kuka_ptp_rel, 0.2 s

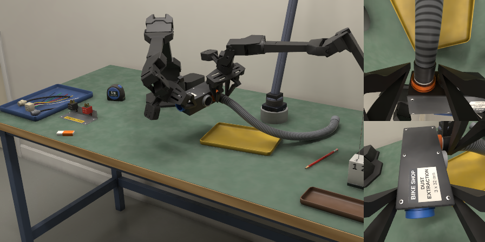R joints 37 36 68 34 115 53, 311 -150 136, -77 4 -63, 15 98 -12, 65. L joints 70 33 60 13 72 -29, 214 -78 140, -11 -33 -94, 99 -12 -8, 45. Camera 1547 964 777, -68 -62 -39, -66 75 -5

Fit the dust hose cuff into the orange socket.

R: PTP_REL {A1 0.00, A2 0.00, A3 0.00, A4 -0.04, A5 -0.18, A6 0.04}
R: GRIP(60.0)
L: PTP_REL {A1 0.00, A2 0.00, A3 0.00, A4 0.00, A5 0.10, A6 0.00}
L: GRIP(66.0)
